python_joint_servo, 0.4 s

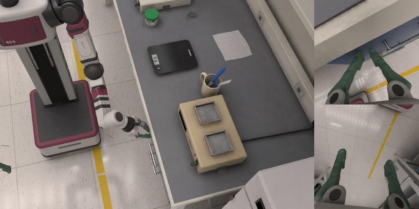R joints 53 7 63 12 -114 13, 561 -215 218, 0 0 -100, 0 100 0, 100. L joints 22 9 52 -38 -69 -88, 477 431 59, 18 69 -70, 97 -25 0, 15. Torso joints 732. Camera 1093 243 1530, -45 16 -88, 26 96 4
right.servo_j([0.919, 0.114, 1.107, 0.201, -1.982, 0.231])
right.gripper.move(0.100)
left.servo_j([0.386, 0.156, 0.909, -0.659, -1.196, -1.534])
left.gripper.move(0.015)
torso.move(0.732)

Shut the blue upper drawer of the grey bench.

right.servo_j([0.924, 0.109, 1.098, 0.196, -1.980, 0.232])
left.servo_j([0.388, 0.160, 0.883, -0.677, -1.172, -1.519])
left.gripper.move(0.016)
